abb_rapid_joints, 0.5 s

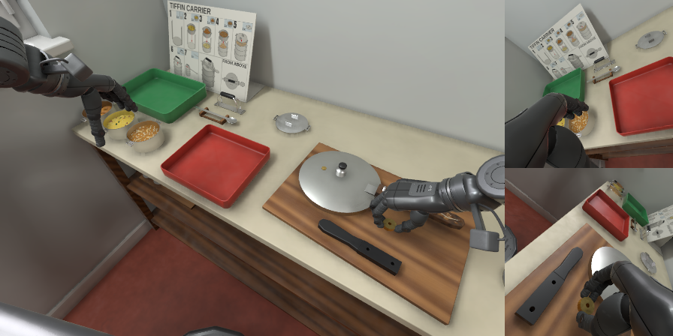R joints 106 82 -97 94 123 -71 -64, 441 -403 864, 0 0 -100, 35 94 0, 19, tips 15 30 124, 23 63 125, 7 64 125, -10 43 57, -22 42 51. L joints 117 52 -73 118 80 -97 64, 466 192 1052, 0 0 -100, -100 0 0, 96, tips 15 12 123, 21 -106 124, 4 -106 125, -13 -107 122, -28 -104 102. Torso joints 186. Base. Camera 118 -206 1368, 64 20 -75, 22 -97 -7
T_ROB_R: MoveAbsJ [105.8,82.4,-97.3,94.0,123.5,-70.7,-64.1], vmax, fine, tool0;
T_ROB_R: g_MoveTo 18.5;
T_ROB_R: Set_thumb [15.3,30.3,124.0];
T_ROB_R: Set_index [23.4,63.2,124.8];
T_ROB_R: Set_middle [6.6,64.4,125.1];
T_ROB_R: Set_ring [-9.7,42.7,56.6];
T_ROB_R: Set_little [-21.7,41.7,51.1];
T_ROB_L: MoveAbsJ [116.7,51.8,-72.9,117.9,80.3,-97.1,63.7], vmax, fine, tool0;
T_ROB_L: g_MoveTo 96.0;
T_ROB_L: Set_thumb [15.1,12.0,123.1];
T_ROB_L: Set_index [21.1,-105.7,124.2];
T_ROB_L: Set_middle [4.0,-106.2,125.3];
T_ROB_L: Set_ring [-12.5,-106.9,121.6];
T_ROB_L: Set_little [-28.1,-104.4,102.2];
Set_torso [186.5];
Set_base [0.0,0.0,0.0];

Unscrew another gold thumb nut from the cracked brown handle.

T_ROB_R: MoveAbsJ [101.5,82.5,-98.7,93.9,123.9,-66.3,-67.4], vmax, fine, tool0;
T_ROB_R: g_MoveTo 4.9;
T_ROB_R: Set_thumb [15.3,32.9,123.3];
T_ROB_R: Set_index [22.7,63.6,125.3];
T_ROB_R: Set_middle [6.6,60.4,124.0];
T_ROB_R: Set_ring [-10.5,42.4,57.0];
T_ROB_R: Set_little [-21.4,40.9,51.8];
T_ROB_L: MoveAbsJ [116.7,51.8,-72.8,117.9,80.3,-97.1,63.8], vmax, fine, tool0;
Set_base [0.1,-0.1,0.0];
